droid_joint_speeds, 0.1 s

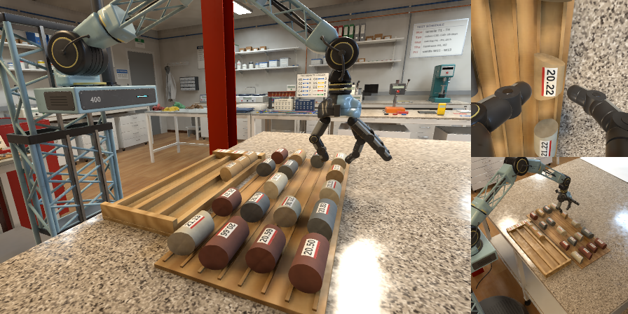R joints -17 60 -11 70 12 50 5, 889 156 91, 3 -1 -100, 100 -1 3, 43, tips 0 -34 176, 30 124 157, 0 32 178, -30 125 157. Torso joints 674. Base. Camera 931 -635 301, -41 87 -27, 91 42 -3

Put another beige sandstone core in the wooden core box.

[0.01, 0.12, 0.01, -0.05, 0.01, -0.06, 0.00, 0.70, 0.000, -0.018, 0.000, 0.000, 0.000, 0.000, 0.000, 0.017, -0.001, 0.000, 0.000, 0.000, -0.001, 0.000, 0.000, 0.00]
